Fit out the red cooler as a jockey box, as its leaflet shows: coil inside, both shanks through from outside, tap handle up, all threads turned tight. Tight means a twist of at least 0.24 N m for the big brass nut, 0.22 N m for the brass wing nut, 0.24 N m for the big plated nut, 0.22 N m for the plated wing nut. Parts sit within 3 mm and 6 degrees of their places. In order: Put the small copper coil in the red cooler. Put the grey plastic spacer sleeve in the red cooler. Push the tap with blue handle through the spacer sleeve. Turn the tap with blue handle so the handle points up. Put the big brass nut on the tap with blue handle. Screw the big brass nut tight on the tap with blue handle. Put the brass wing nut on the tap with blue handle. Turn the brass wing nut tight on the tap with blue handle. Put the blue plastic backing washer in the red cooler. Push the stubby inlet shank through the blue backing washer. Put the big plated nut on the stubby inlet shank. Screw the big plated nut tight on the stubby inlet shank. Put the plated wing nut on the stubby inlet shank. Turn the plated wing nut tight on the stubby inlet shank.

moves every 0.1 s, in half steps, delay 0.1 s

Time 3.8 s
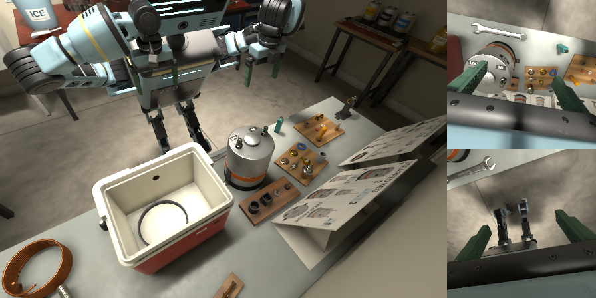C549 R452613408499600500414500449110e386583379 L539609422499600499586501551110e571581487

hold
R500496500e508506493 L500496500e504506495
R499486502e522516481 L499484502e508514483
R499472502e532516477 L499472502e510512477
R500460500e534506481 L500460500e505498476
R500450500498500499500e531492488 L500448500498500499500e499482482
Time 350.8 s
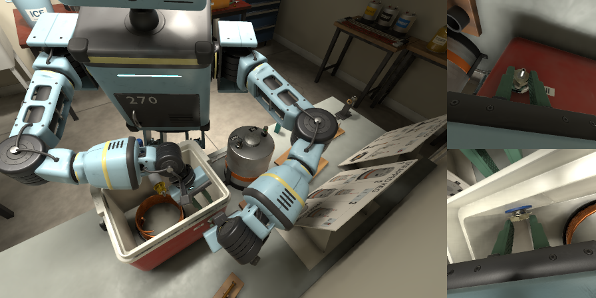C549 R496665329545588485420533449028e396608327 L505664315481586548417512446025e561596347

R506500505520502470490 L494500498456498569500
R506500505520500470500 L494498498456498569500e571544588
R506500505520500470500 L494498498458496566500
R505500504514500478500 L494498498470496547500
R505500504507500490518 L496498499487498520500
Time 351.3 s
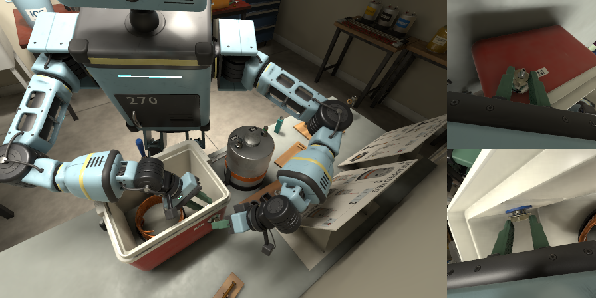C549 R497664329569572500434564461028e383619330 L505664314426566511437436455025e583606370

R505500504496498505500 L497500500510500487500
R502502501488498519500 L499500502527502460500e473464450
R498500499482498527500 L499502502539504442500
R497502498481498528500 L500502503545504434500
R497504498480500530500 L503500502547504430500e415458407
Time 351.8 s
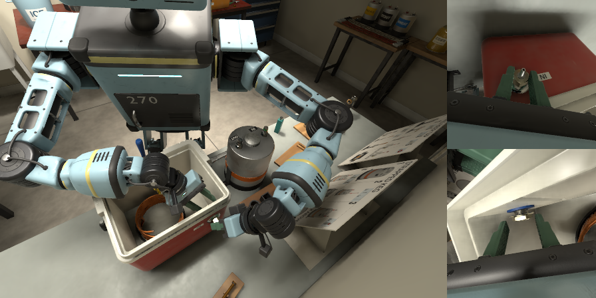C549 R497665329560580495427552455046e387616329 L505664314446580525423464448025e579602364

R497500498480500530500 L505500504545502429500
R496498499480498530500 L505498504545504426500
R497498500481498528500e552460497 L506496502543504432500
R498500499487500520500 L504494501530502453500
R500500500493500510475 L503494502515500476500
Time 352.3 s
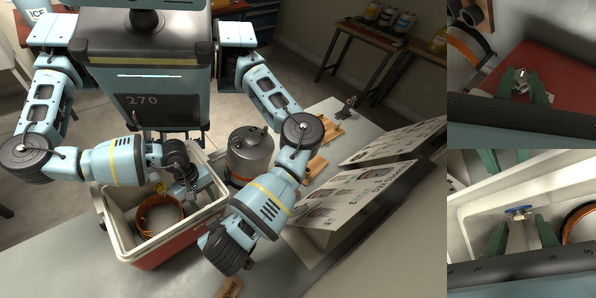C549 R497665329537591481418522447046e400606327 L505664315498580560421535450025e553596342

R500502503504500495500 L502498501493500510500
R503498502512500481500 L500500500474500541500e578492539
R503500502518502473500 L498500499463496560500
R503498502519502472500 L497500498458496566500
R503498502520502470500 L496500499457498568500e601526585
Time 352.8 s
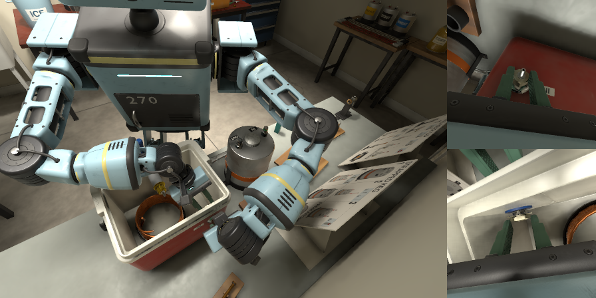C549 R497665329548587487421536450032e396609327 L505664315475586545417504445025e562596347

R505498504520500470500 L494498498456498569500
R505498504520500470500e459532512 L494498498456496569500
R505498504519500472500 L494496498457496565500
R505498504513500480500 L494496498470498547500
R503498502504500491513 L494498501487498520500
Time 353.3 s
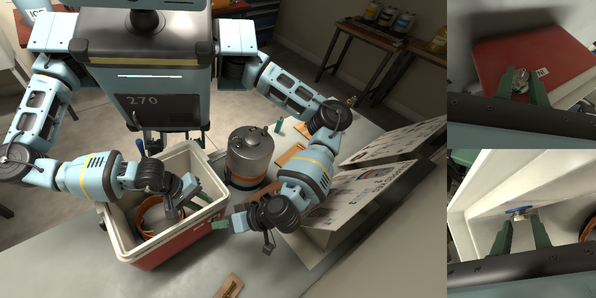C549 R497665329569572501434563460032e383618330 L505664314426566511437437455025e583606370

R503498502496500505500 L496500502510500487500
R500502500488500519500 L499500502528502459500e472462447
R497502498484498525500 L500502503539504442500
R495502496481498528500 L500502503545504434500
R496502499480498530500 L502500504547504430500e413458405
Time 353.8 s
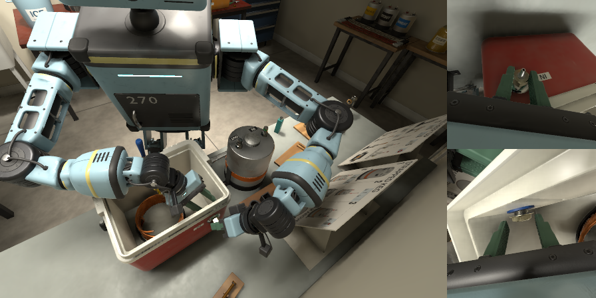C549 R497665329560580495427552455045e387616329 L505664314446580525423464448025e580602364

R497500500480498530500 L505500504545504429500
R496500499480500530500 L505498504545504429500
R497500498480500527500 L505496504544504431500e379488427
R498500499486500519500 L505494504530502450500
R500500500493500512500 L503494502516500472500
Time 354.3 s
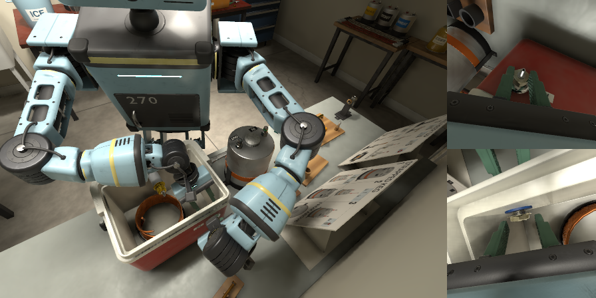C549 R497665329538591480418523448045e400607327 L505664315498580560421535450025e553596342

L503496502507500488500
hold
hold
R499500502506500489475 L502498501487500520500
R500500503513500480500e461518498 L500500500472498544500
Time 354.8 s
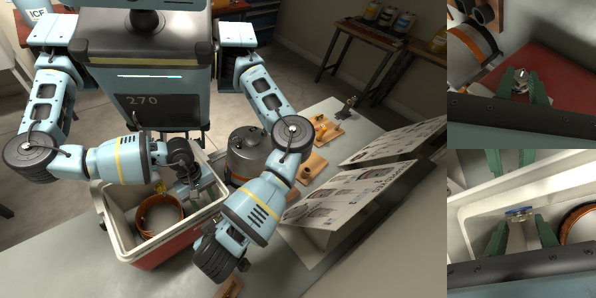C549 R497665329535591479417520447045e403605327 L505664315503579562423541451025e547596339

R502498504518500473500 L498500499463498560500
R503498502519502472500 L498498499458498566500e607512575
R502500501520502470500 L496498499457496568500
R505498504521500468500 L496498499457496568500
R505496504520500470500 L493498500457498568500
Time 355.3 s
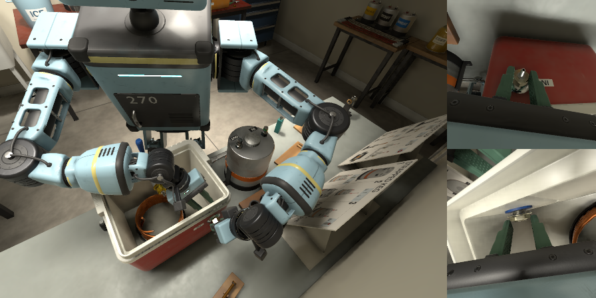C549 R497665329557582493426548454032e390613328 L505664314453583530420474446025e573598356

R504496505518502473500 L493496500458498566500e553544580
R502496504513502480500 L494496501471498546500
R503498502506500489514 L496498499487498520500
R500500503496498505500 L496498499508500489500
R500502500488498519500 L499500502527502460500
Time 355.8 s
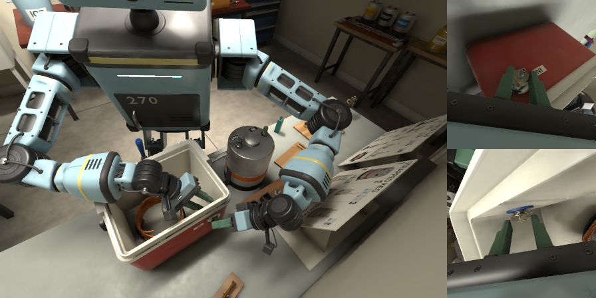C549 R497664330570571501435565461041e382620331 L505664314424564509439434457025e585608373

R498502499482498527500 L500502503539504442500
R497502498480500530500e545456484 L502502501545504434500e433452410
R496502499480500530500 L503500502547502430500
R496500499480498530500 L505498504547502428500
R497500498480498530500 L506498502545504429500
